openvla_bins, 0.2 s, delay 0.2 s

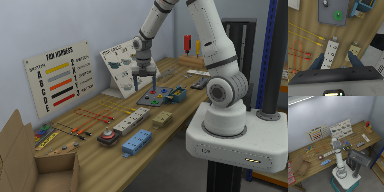R 6 -36 1264, 6 90 43, 98 2 -18, 76. Base. Camera 650, -6 -90 -42

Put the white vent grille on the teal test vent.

128 128 128 128 128 128 176 100 125 103
